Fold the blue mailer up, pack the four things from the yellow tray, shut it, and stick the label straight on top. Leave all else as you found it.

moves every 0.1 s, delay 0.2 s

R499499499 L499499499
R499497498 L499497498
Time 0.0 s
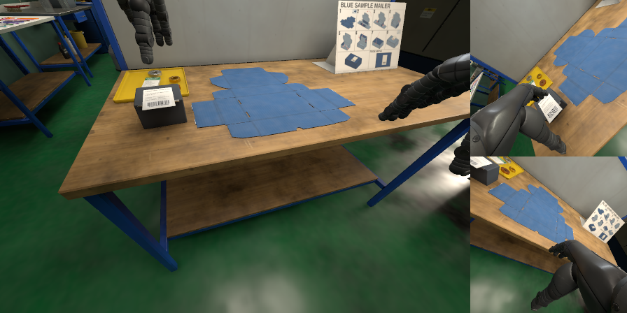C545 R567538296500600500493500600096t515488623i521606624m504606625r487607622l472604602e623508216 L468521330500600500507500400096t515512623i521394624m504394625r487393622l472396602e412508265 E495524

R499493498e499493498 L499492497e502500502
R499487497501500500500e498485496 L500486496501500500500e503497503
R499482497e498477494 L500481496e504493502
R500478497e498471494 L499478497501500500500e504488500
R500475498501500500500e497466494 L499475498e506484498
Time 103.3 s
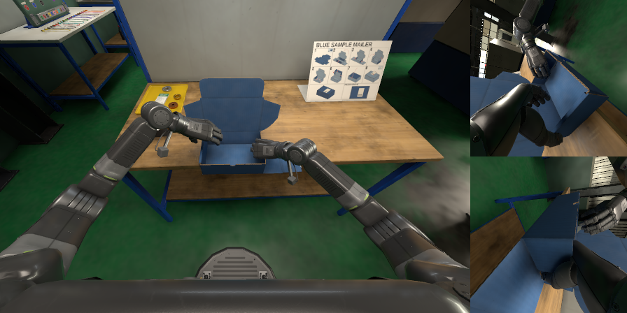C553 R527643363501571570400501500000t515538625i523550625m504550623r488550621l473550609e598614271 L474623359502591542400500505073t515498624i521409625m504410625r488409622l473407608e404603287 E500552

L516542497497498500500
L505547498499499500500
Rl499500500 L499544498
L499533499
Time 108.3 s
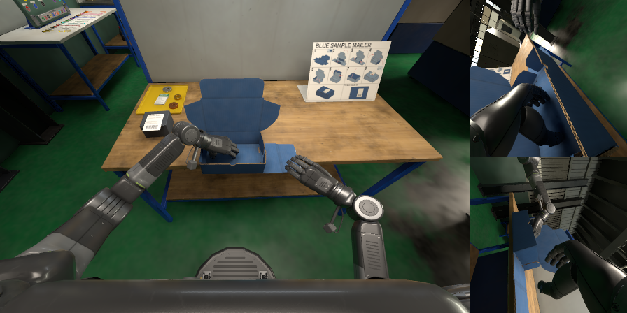C553 R554629330474546585421439509041t515519625i521575625m504575626r488576621l473577609e573633216 L487644358502595532400502500072t515497625i521410625m504410625r488409622l473407608e414611288 E500552

R511537499511507515500e477505505 Li503491499
R510538500511507515500e473508514 Lt501502500i502492499
R509541503509506512500e477508523 Lt500495501i500499500m500501500
R506545507507504508500e487507529 Lt500490501i500503500m500502500
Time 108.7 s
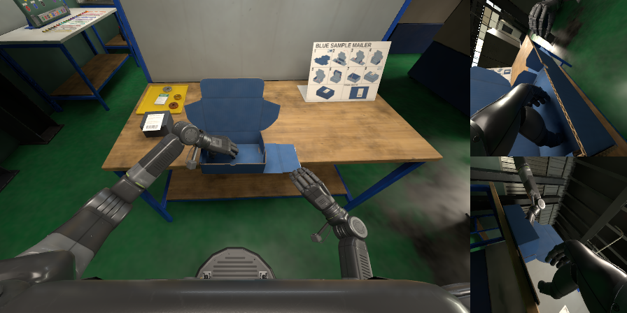C553 R559642328475527593436423505041t515519625i521575625m504575626r488576621l473577609e566633213 L487644358502595532400503500073t516498624i521409626m504410625r488409622l473407608e414611288 E500552

R503545514503502504500e498506535 Lt500491501
R502541521
R501527529 Lt501493500i501502500
R500512533499500500500 Lt502496500i501500500m500499500
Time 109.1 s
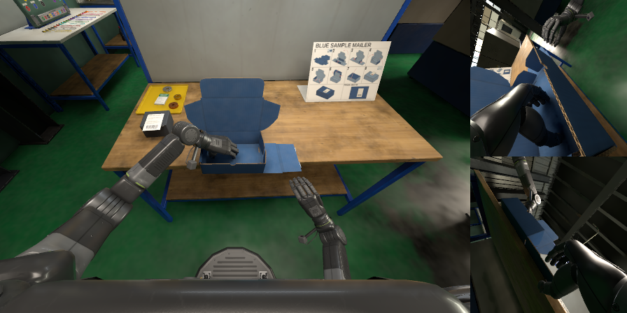C552 R561658330478513597447415500041t515519625i521575625m504575626r488576621l473577609e560636224 L487644358502595532400502500072t514497624i520410625m504411625r488409622l473407608e414611288 E500552

R500503525 Lt502497500
Lt502498500
R500501503 Lt502499500
hold
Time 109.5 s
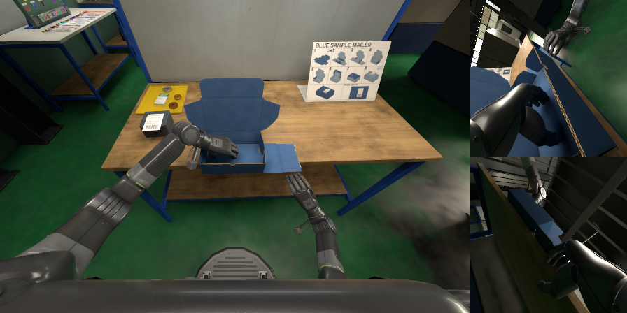C553 R562664339478513597447415500041t515519625i521575625m504575626r488576621l473577609e562637237 L487644357502595532400502500070t513496624i520411625m504411625r488409622l473407608e414611288 E500552

Lm500499500
Lt502500501
hold
R500501502 Lt502500500
R500502503
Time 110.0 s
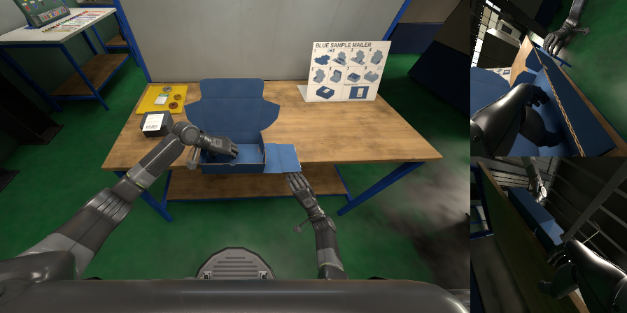C553 R561664341478514597447415500041t515519625i521575625m504575626r488576621l473577609e562637237 L487644357502595532400502500071t513496624i519411625m504410625r488409622l473407608e414611288 E500552

hold
hold
Li502498501
hold
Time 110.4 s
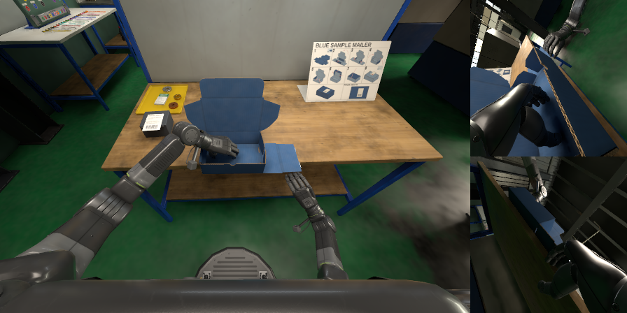C553 R561665341478514597447415500041t515519625i521575625m504575626r488576621l473577609e562637238 L488644357502595532400502500071t513497624i519411625m504410625r488409622l473407608e414611288 E500552

R500497502
R499483502499499500500
R499468503499498500500
R499459504499497500500e503500480
R498458504498497500500e507499482
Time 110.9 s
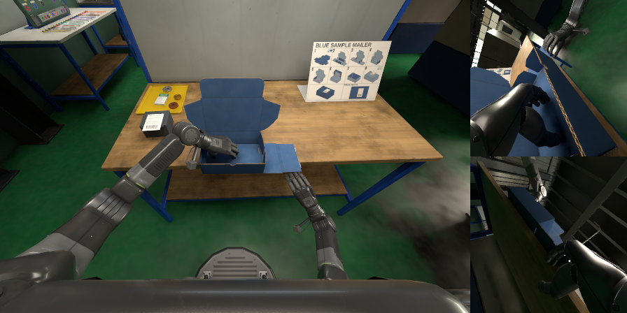C553 R561663341478514597447415500041t515519625i521575625m504575626r488576621l473577609e562637237 L488644357503595532400503500071t513497624i520411625m504410625r488409622l473407608e414611287 E500552

R496459504498497500500e508498485
R492459506497496500500
R485463508496493500500
R479465509495491500500m500502500e521497498
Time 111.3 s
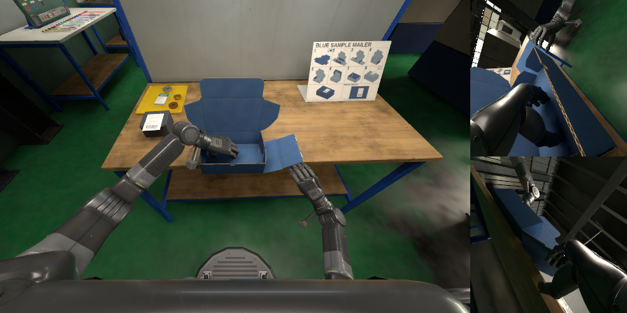C553 R560647342474517595447415500040t515519625i521575625m504574626r488576621l473577609e563636230 L487644358503595532400503500071t513496624i520411625m504410625r488409622l473407608e414611288 E500552

R476468509494491500500e529495501
R473470510494491501500
R470476511494491501500
R466482512494491500500i500502500
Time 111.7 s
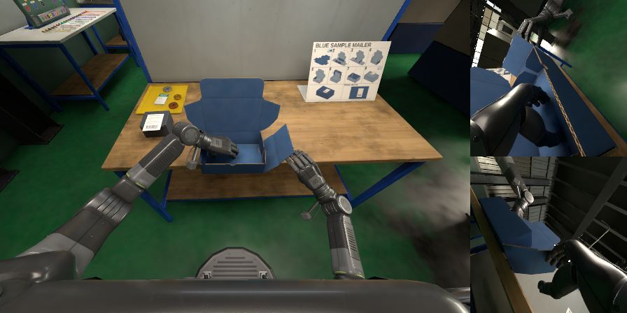C553 R553633345465522591446416500041t515519625i521574625m504575625r488576621l473577609e571635229 L487644358503595532400503500071t513496624i520411625m504410625r488409622l473407608e414611288 E500552

R464486513494491499500m500499500
R464489514494491499500
R467494514494491496500i500502500
R473500512494491493500
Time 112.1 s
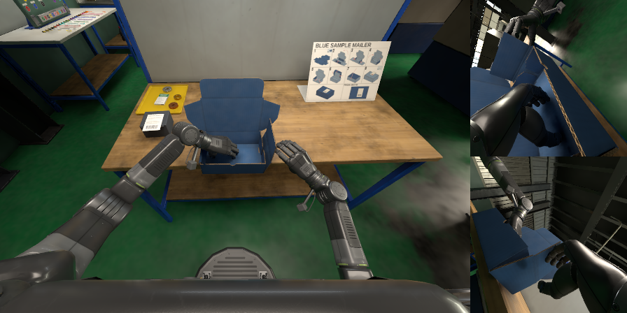C553 R540625348454529584447415501041t515519625i521574625m504576626r488576621l473577609e576634234 L487644358503595532400503500071t513497624i520411626m504410625r488409622l473407608e414611287 E500552

R480503510495493488500
R485505509496495484500i501504501
R490504508497496481500
R492505508496496480500
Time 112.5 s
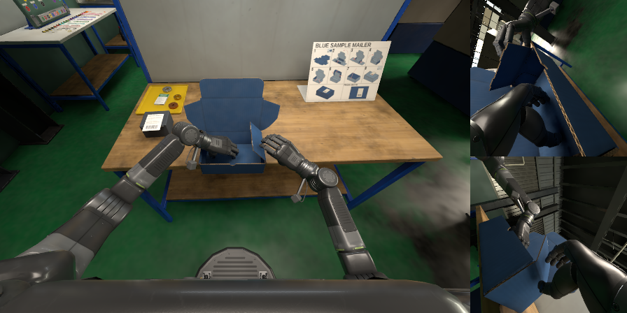C553 R529624352448540576440420500040t515519625i520574625m504575625r488576621l473577609e581632243 L487644358503595532400503500071t513497624i520411626m504410625r488409622l473407608e414611287 E500552

R494506509495496480500
R495508512494496482500
R498513516493495488500i501499500
R500518519491494494500
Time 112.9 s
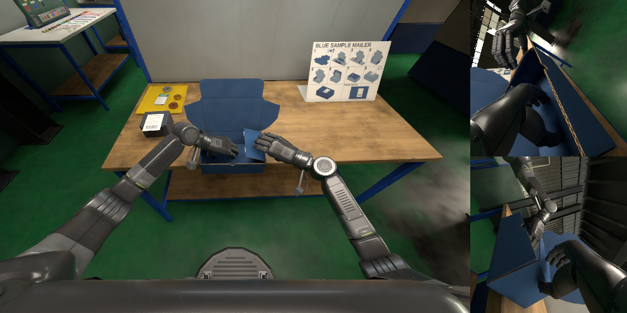C553 R526626354456556571421438500043t515519625i521577626m504575625r488576621l473577609e593625252 L487644358503595532400503500071t513497624i520411626m504410625r488409622l473407608e414611287 E500552

R502521520491494499500i500497500
R504518519493496500500i500496500
R504513515496498494500
R504507511498499487500i500494499
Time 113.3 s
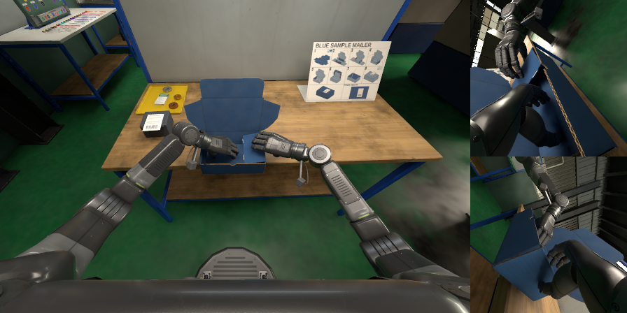C553 R526632360458567561415447500043t515519625i522579626m504575625r488576621l473577609e594622262 L487644357503595532400503500071t513496624i520411626m504410625r488409622l473407608e414611287 E500552

R504504508499500481500i499493499
R505503507500500479500i499493499
R505502507500501478500
R505501507500501480500i499494500
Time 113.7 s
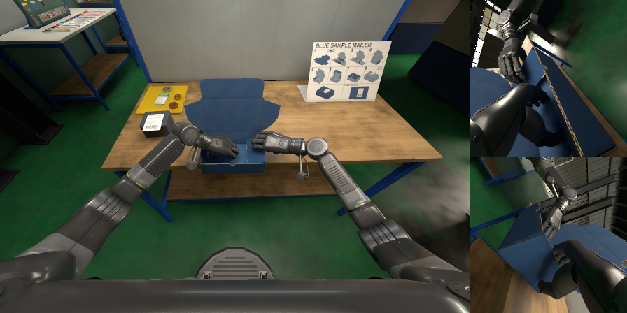C553 R527636363466575557409458500043t515519625i522578625m504575626r488576621l473577609e595618269 L488644357503595532400503500071t513496624i520411626m504410625r488409622l473407608e414611287 E500552

R504501505500501487500i499494500
hold
Ri500494499
hold
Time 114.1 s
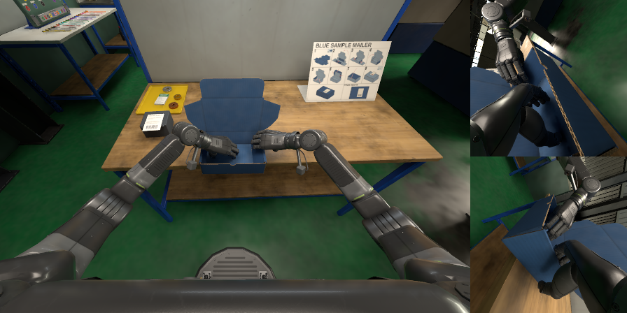C553 R529637365484581557402481500042t515519625i521576626m504575626r488576621l473577609e597613275 L488644357503595532400503500071t513496624i520411626m504410625r488409622l473407608e414611287 E500552

hold
hold
R501501502500500499500t500501500m500499500
R500505502498497495500t500507500i500499500m500493500r500494500l500494500
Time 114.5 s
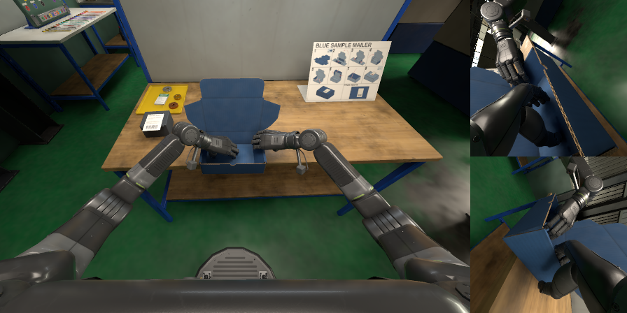C553 R529637365486581557401483500041t515519625i521574625m504575626r488576621l473577609e597613275 L488644357503595532400503500071t513496624i520411626m504410625r488409622l473407608e414611287 E500552

R498509501495494491500t500512500i499500500m500488500r500489500l500489500
R497513501493493488500t501506499i500497500m500499500r500494500l500495500
R498514500493493487500t502512496i500491498m500498498l500499500
R500510500495496490500t502520492i500486497m501496497r500499500
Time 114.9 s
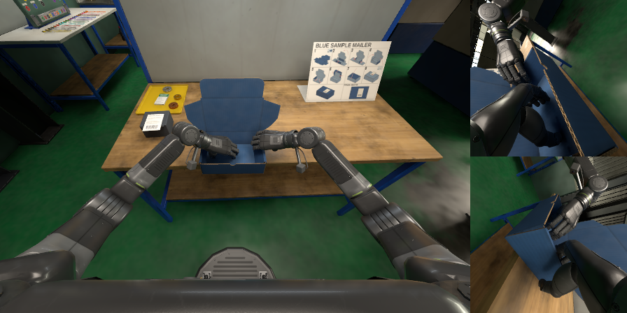C553 R529638365488582555401487498036t515522625i521575625m504573626r488573621l472574609e596611277 L488644357503595532400503500071t513496624i520411626m504410625r488409622l473407608e414611287 E500552

R502504501t502521492i500484496m501494497r500498499
R503503500499499497500t502517493i500482496m500492498r500496499l500499500
R503502500t501516494m500492498l500497500
R503501500i500482496
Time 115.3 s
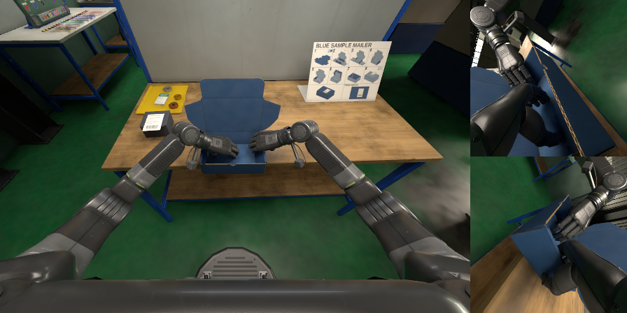C553 R528641365496587549400500492021t516535621i520573625m504571624r488568621l472571609e594609283 L488644357503595532400503500071t513496624i520410626m504410625r488409622l473407608e415611287 E500552

R503500500501500499500t501516494
R504499500
Rr500498500
R504499500
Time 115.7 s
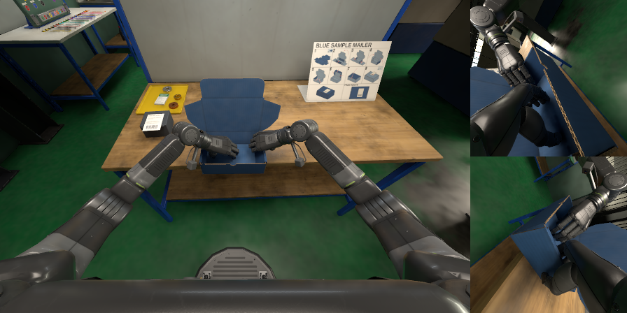C553 R528640365496587549400501491020t516536622i520572625m504569624r487565621l472568609e594608283 L488644357503595532400503500071t513496624i520410626m504410625r488409622l473407608e415611287 E500552

hold
Rt501519493i501481496m500492498r500498500l500498500
hold
hold
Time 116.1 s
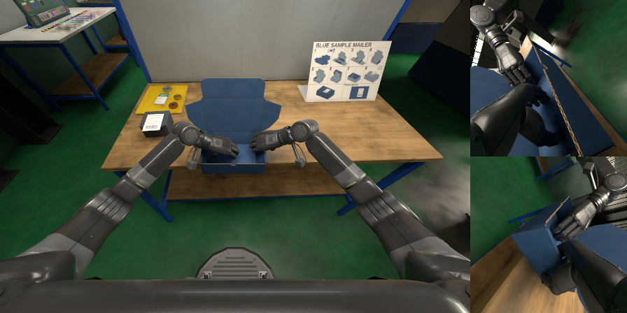C553 R529640364497587549400501491019t517536622i520572625m504569624r487564621l472568609e595608282 L488644357503595532400503500071t513495624i520409625m504410625r488409622l473407608e415611287 E500552

R502499500501500500500
R502499500502500500500t500519492r500497499l500499500
R503499500
R503498500
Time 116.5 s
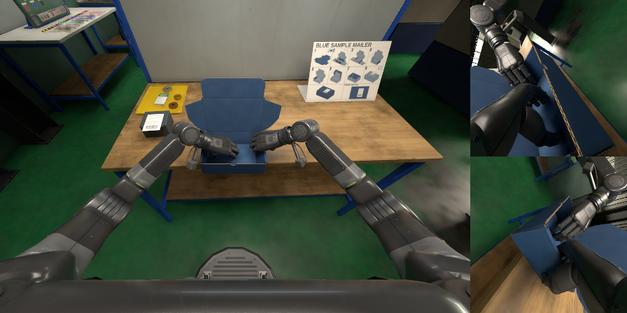C553 R529640364497587549400501491019t517536622i521571625m503568625r487564621l472566609e595608282 L488644357503595532400503500071t513495624i520409625m504410625r488409622l473407608e415611287 E500552

R503498500501500499500
hold
hold
hold
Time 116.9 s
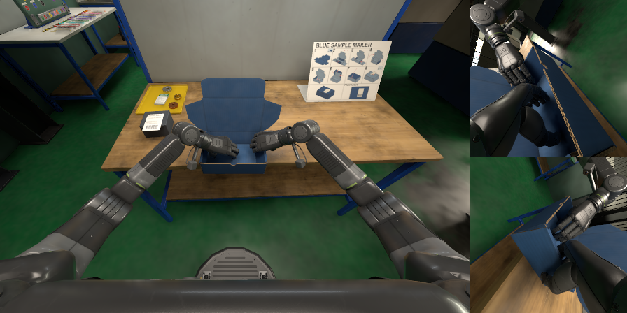C553 R529640364496586550400501491019t517536622i521571625m503568625r487563621l472565609e595608282 L488644357503595532400503500071t513495624i520409625m504410625r488409622l473407608e415611287 E500552

hold
hold
R502497500
hold
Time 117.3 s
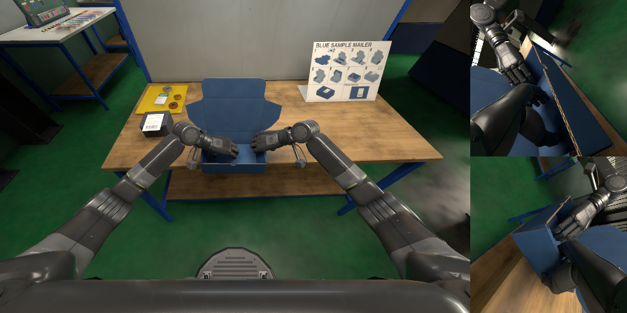C553 R529640364497586551400502491018t517536622i521571625m503567625r487563621l472565609e595608282 L488644357503595532400503500071t512495624i520408625m504410625r488409622l473407608e415611287 E500552

Rt498519492
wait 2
R502502501499500504500
R502505501497500507500
hold
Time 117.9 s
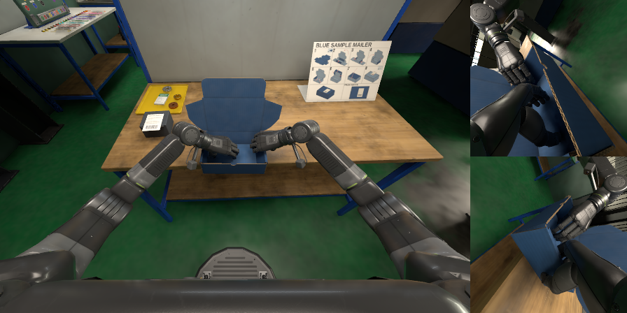C553 R529640364497586551400502491018t517536622i521571625m503567625r487563621l472565609e595608281 L488644357503595532400503500071t512495624i520408625m504410625r488409622l473407608e415611287 E500552

R501502501499500500500
R501501501
R501500501501500497500
R501499501501500497500
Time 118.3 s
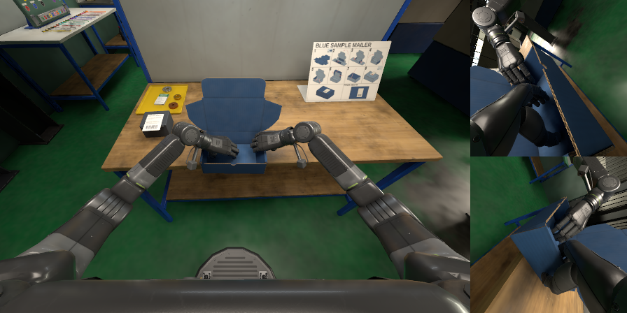C553 R529640365493587549400496491018t516536622i521570625m503567625r487563621l472565609e595609281 L488644357503595532400503500071t512495624i520408625m504410625r488409622l473407608e414611287 E500552

R501498501501500497500
hold
R501498501
Rt499521491i499481495m501493499r501499500l500498500
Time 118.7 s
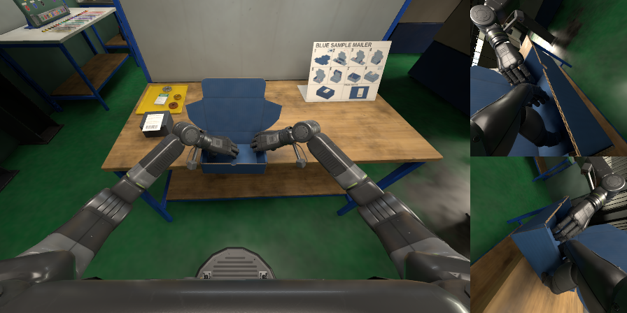C553 R529640364495587549400499491017t516536622i521570625m503567625r487563621l472565609e595608282 L488644357503595532400503500071t512495624i520408625m504410625r488409622l473407608e414611287 E500552

hold
hold
hold
R501498501
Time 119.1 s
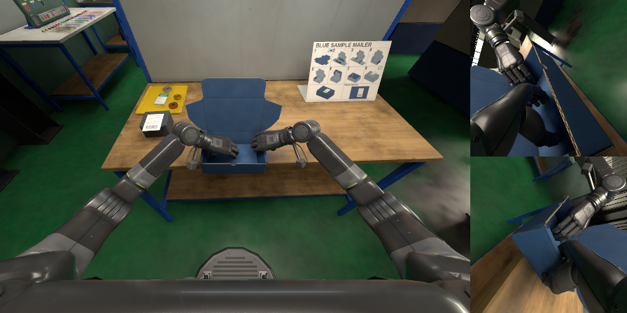C553 R529640364496587549400500491016t516536622i520568625m504566625r488563621l472564609e595608282 L488644357503595532400503500071t512495624i520408625m504410625r488409622l473407608e414611287 E500552

hold
hold
hold
hold
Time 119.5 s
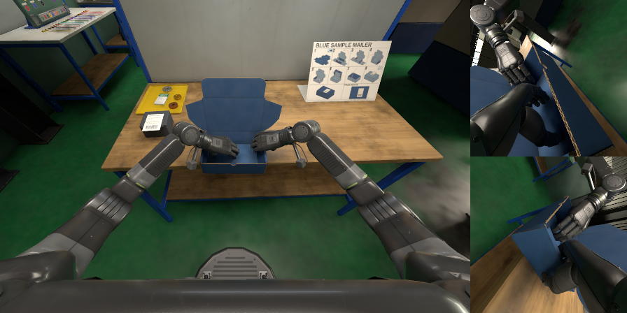C553 R529640364496587549400500491015t516536622i520568625m504565625r488562621l472563609e595608282 L488644357503595532400503500071t512495624i520408625m504410625r488409622l473407608e414611287 E500552

hold
hold
hold
R500498501501500499500t499523491i500481495m500493498r500499500l500498500
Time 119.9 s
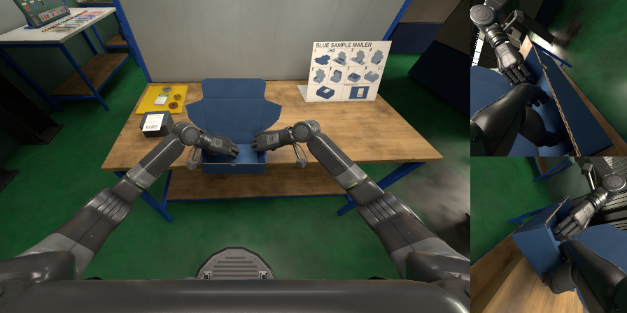C553 R529640364496587549400500491015t516537622i520567625m504565625r488562621l472563609e595608282 L488644357503595532400503500071t512495624i520408625m504410625r488409622l473407608e414611287 E500552

hold
R500498501501500499500
R500498501501500499500t499522490r500498499
Rt499524489i499482494m501492498l500497500
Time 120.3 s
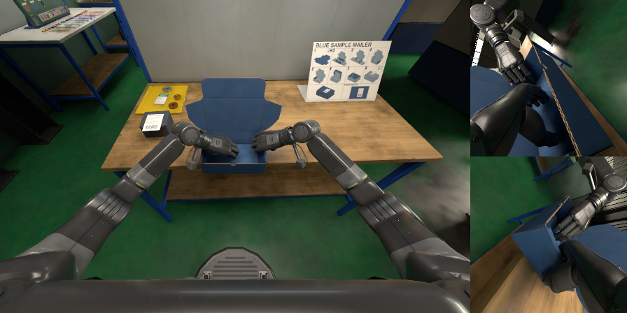C553 R529640364496586550400501491012t517538623i521566626m504564625r488562621l472562609e595608282 L488644357503595532400503500071t512495624i520408625m504410625r488409622l473407608e414611287 E500552

hold
hold
hold
Rt500522489i500486495l501499500
